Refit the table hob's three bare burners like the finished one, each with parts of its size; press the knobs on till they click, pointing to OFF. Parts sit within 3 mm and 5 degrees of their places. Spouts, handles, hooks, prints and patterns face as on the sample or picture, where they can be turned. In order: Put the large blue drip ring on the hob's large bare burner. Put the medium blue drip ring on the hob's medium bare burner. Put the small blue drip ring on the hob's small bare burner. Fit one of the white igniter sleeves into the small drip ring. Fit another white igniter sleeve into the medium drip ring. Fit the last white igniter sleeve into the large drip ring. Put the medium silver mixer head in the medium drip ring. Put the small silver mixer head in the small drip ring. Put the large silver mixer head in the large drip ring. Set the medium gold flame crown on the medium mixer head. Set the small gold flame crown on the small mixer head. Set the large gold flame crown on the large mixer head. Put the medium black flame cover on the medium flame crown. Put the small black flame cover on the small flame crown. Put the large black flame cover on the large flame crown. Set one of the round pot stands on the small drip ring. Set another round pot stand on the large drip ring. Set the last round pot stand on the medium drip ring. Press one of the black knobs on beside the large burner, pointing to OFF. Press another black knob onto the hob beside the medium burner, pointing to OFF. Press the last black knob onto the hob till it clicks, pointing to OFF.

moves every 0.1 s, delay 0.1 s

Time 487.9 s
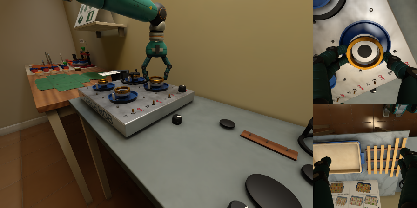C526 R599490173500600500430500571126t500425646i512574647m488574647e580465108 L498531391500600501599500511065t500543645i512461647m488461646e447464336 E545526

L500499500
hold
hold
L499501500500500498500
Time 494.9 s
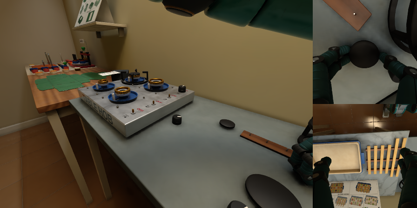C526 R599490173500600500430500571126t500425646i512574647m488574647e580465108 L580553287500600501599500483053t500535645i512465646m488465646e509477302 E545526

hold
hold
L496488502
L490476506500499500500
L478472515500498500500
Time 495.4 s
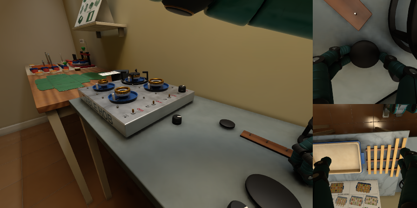C526 R599490173500600500430500571126t500425646i512574647m488574647e580465108 L579552288500600500599500483052t500535645i512466646m488466646e508476303 E545526

L467477522499498500500
L459482527499497500500
L456485528500497500500
L455486528500497501500
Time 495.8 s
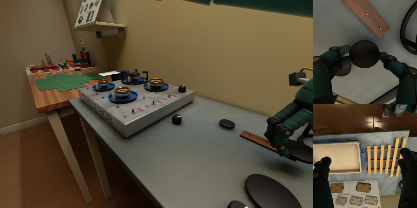C526 R599490173500600501430500571126t500425646i512574647m488574647e580465108 L566541296501600500599499487052t500535645i512466646m488466646e496468317 E545526

L455486529499497501500
L455487529499497501500
L455487529500497500500
L455488529500498500500
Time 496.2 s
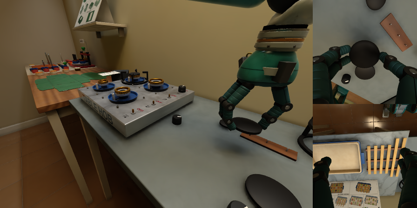C526 R599490173500600501430499571126t500425646i512574647m488574647e580465108 L546535309500600500600500491052t500535645i512466646m488466646e476463330 E545526

L455489529500498501500e453486512
L455490529500497501500
L455490530500497501500
L455490529499497501500
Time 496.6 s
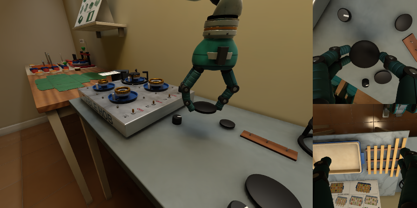C526 R599490173500600501430499571126t500425646i512574647m488574647e580465108 L527530321501600501600499495052t500535645i512466646m488466646e455457335 E545526

L455491529499497500500
L455492529500497500500
L454493529500497501500
L455493529500498501500
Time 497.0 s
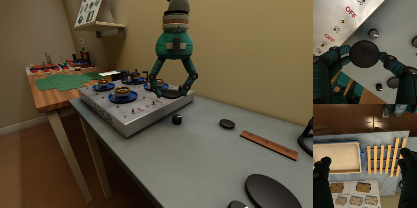C526 R599490173500600501430500571126t500425646i512574647m488574647e580465108 L507527334501600500600499499052t500535645i512466646m488466646e433454335 E545526

L455494530500498500500
L454495530500497500500
L454496530500497500500
L455499529500497501500
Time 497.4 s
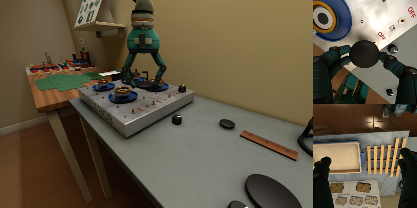C526 R599490173500600501430500571126t500425646i512574647m488574647e580465108 L487524347500600500600500503052t500535645i512466646m488466646e416451330 E545526

L459504527500497501500
L469512520500497500500
L481516512
L492511505501499500500
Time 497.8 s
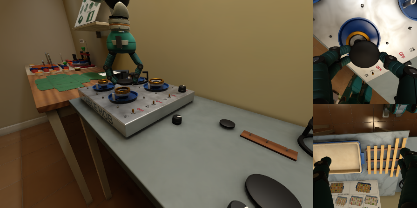C526 R599490173500600501430500571126t500425646i512574647m488574647e580465108 L470526358500600500600500508052t500535645i512466646m488466646e406449325 E545526

L498504501
L500500500
hold
hold
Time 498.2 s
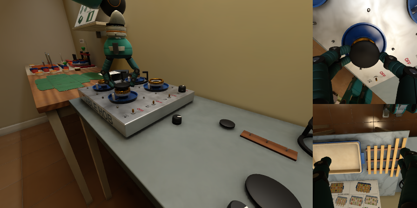C526 R599490173500600500430500571126t500425646i512574647m488574647e580465108 L467529360500600501600500509052t500535645i512466646m488466646e405450325 E545526

L499501501
L499502501
L499504501e502498501
L499505500
L500505500
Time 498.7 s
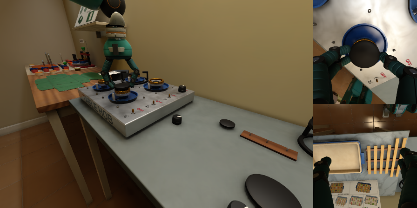C526 R599490173500600500430500571126t500425646i512574647m488574647e580465108 L467530360500600500600500509052t500535645i512466646m488466646e405449325 E545526

L500504500
hold
hold
hold
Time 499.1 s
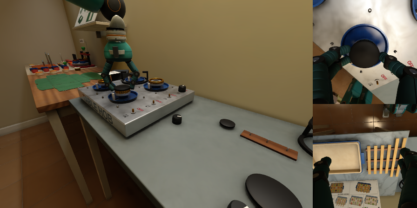C526 R599489173500600500430500571126t500425646i512574647m488574647e580465108 L467532360500600501600500509052t500535645i512466646m488466646e405449325 E545526

Lt500495500i500503500m500504500
Lt500501500i500501500m500501500
L500499500t500501500i500498500m500498500
L500498500t500503500i500497500m500497500
L500495500t500503500i500496500m500496500
L501491500t500504500i500495500m500496500
L506484498500498500500
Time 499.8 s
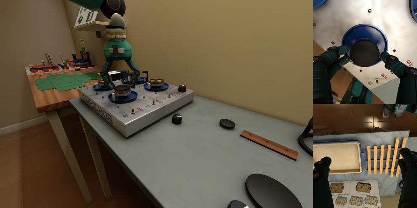C526 R599489173500600500430500571126t500425646i512574647m488574647e580465108 L467530360500600501600500509059t500539646i512463646m488462647e405449325 E545526

L514479496499497500500
L528480492499496500500
L540486488500495500500
L547493486501495501500
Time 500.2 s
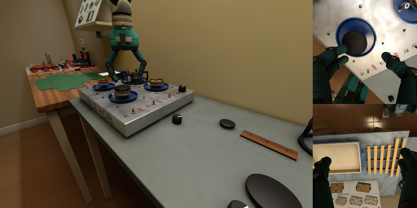C526 R599489173500600500430500571126t500425646i512574647m488574647e580465109 L476522358500600500599500514064t500541646i512460646m488460646e408448326 E545526

L550500485500496501500
L550505486500496500500e541506514
L549509486500495500500e542506511
L550510485500495499500e544508509
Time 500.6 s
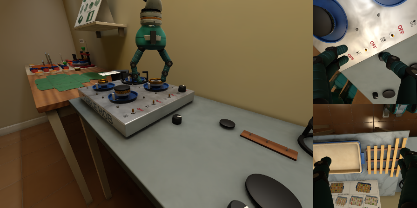C526 R599490173500600500430500571126t500425646i512574647m488574647e580465108 L497523351500600500598500520064t500541646i512460646m488460646e424451333 E545526

L550513485500495500500
L549514486501495500500
L548514485501495499500
L548514485500495499500
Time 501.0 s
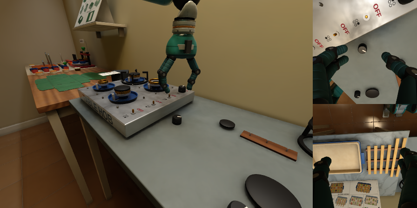C526 R599490173500600500430500571126t500425646i512574647m488574647e580465108 L519529345500600500596500528064t500541646i512460646m488460646e444456336 E545526

L548515486500495500500
L548516486500496500500
L548517486501496499500
L546519486501495499500
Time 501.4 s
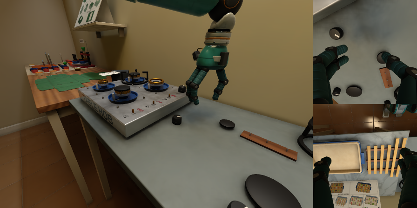C526 R599490173500600500430500571126t500425646i512574647m488574647e580465108 L540535338499600500594501534064t500541646i512460646m488460646e464462334 E545526

L541521487500495500500
L530523491500495500500
L518522495501496499500
L507514498
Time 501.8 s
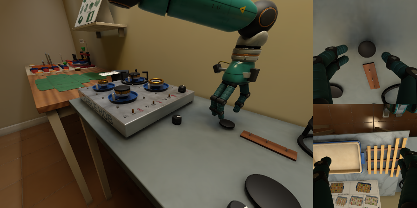C526 R599490173500600500430500571126t500425646i512574647m488574647e580465108 L555545334499600500591501542064t500541646i512460646m488460646e482469327 E545526

L501505500
hold
hold
L501509500t500496500i500504500m500504500
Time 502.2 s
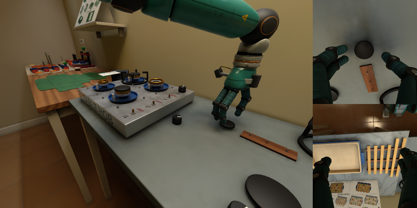C526 R599490173500600500430500571126t500425646i512574647m488574647e580465108 L556547334500600500591500542064t500541646i512460646m488460646e484472325 E545526

L501516500t500495500i500505500m500505500
L500516500t500495500i500505500m500505500
L500509500500500500500t500498500i500502500m500502500
L500504500t500494499i500504500m500504500
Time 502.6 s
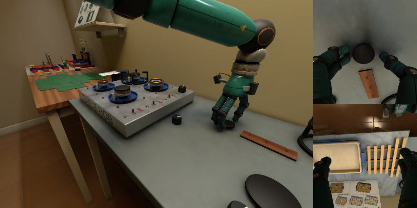C526 R599490173500600500430500571126t500425646i512574647m488574647e580465108 L556552334500600500591500542055t500537646i512464646m488465646e485474324 E545526

Lt500498500i500501500m500501500
Lt500495499i500504500m500504500
Lt500502500i500500501m500499500
Lt500496500i500504500m500504500
Lt500489500i500511500m500512500
Li500512500
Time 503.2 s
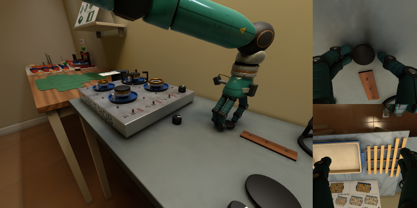C526 R599490173500600500430500571126t500425646i512574647m488574647e580465108 L557553334500600500591500542049t500533645i512467647m488467647e485475324 E545526

Lt500499500i500501500m500501500
Lt500497499i500501499m500502499
L500501500t500493498i500503498m500504498
Lt500492497i500505498m500506498
Lt500490497i500507498m500508498
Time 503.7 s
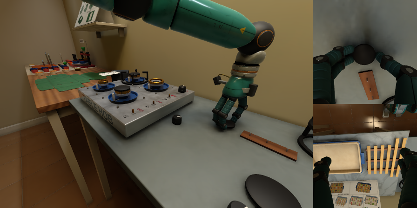C526 R599490173500600500430500571126t500425646i512574647m488574647e580465108 L557553334500600500591500542039t500528646i512472647m488472647e485475324 E545526

Lt500491498i500507499
hold
hold
Lt500494499i500504499m500506499
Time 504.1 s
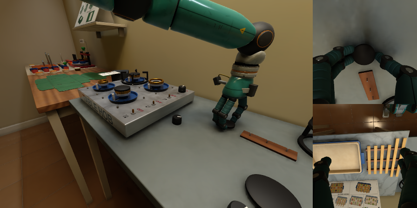C526 R599490173500600500430500571126t500425646i512574647m488574647e580465108 L557553334500600500591500542038t500527645i512473647m488472647e485475324 E545526

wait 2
L496487502500499500500
L490474505500498500500
L478470511500497500500
L465474516500497500500t500492498i500505499
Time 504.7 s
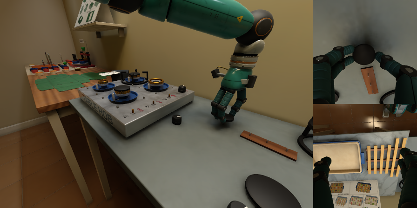C526 R599490173500600501430500571126t500425646i512574647m488574647e580465108 L553546335500600500590500544038t500528646i512473646m488472647e482472326 E545526

L457477520500496500500i500506499m500507499e458479518
L454478522499496500500t500491498e456480515
L454480522499496501500e456483512
L454481522499496501500t500491497m500508498
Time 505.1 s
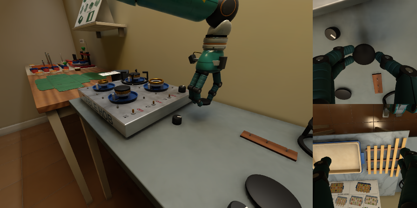C526 R599490173500600501430500571126t500425646i512574647m488574647e580465108 L535536344501600500587499549038t500527646i512473647m488472647e465463333 E545526

L453482522500497501500
L453481522500497500500
L453483522500496500500
L453484522500496500500
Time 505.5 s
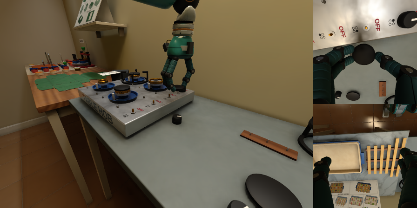C526 R599489173500600501430500571126t500425646i512574647m488574647e580465108 L515528353500600500585500553038t500527645i512473647m488472647e445457336 E545526

L452485523499496500500
L452487523499496501500
L452488523500496501500
L452489523500496500500
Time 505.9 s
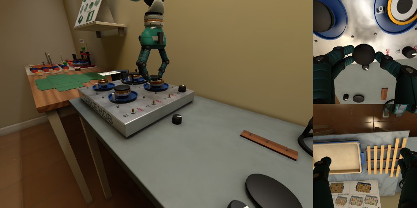C526 R599489173500600501430500571126t500425646i512574647m488574647e580465108 L494521363500600500581500558038t500527645i512473647m488472647e428453334 E545526

L451493523500496500500
L451497523500497501500
L450501523500497501500
L451503523500496500500
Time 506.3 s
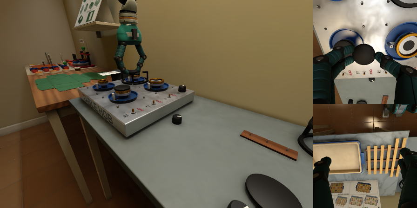C526 R599489173500600501430500571126t500425646i512574647m488574647e580465108 L472519373500600500578500563038t500527645i512473647m488472647e415450330 E545526

L451505523500496500500
L451506523500496500500
L452508523500496500500e490496494
L456510521501496501500e494498496
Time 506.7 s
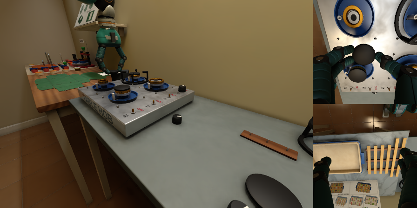C526 R599489173500600501430500571126t500425646i512574647m488574647e580465108 L451521383500600499574500567038t500527645i512473647m488472647e406450326 E545526

L468514516501497501500
L480519509500497500500
L491513504
hold
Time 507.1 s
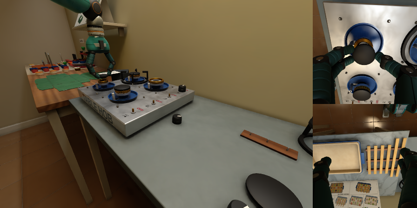C526 R599489173500600500430500571126t500425646i512574647m488574647e580465109 L438528389500600500571500571038t500527645i512473647m488472647e405450325 E545526

hold
hold
hold
L499502501
